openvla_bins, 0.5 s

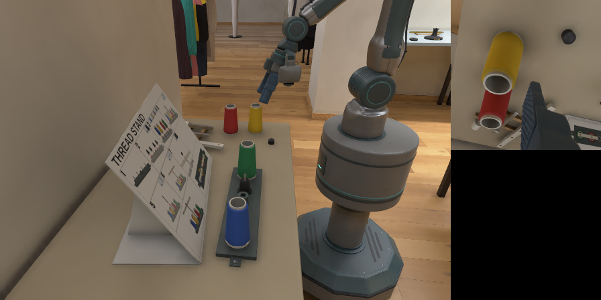R 136 -179 1108, -35 85 40, 2 44 -90, 72. Base. Camera 558, -2 -86 -51

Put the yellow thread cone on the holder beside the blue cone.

129 127 130 128 129 129 204 128 128 128
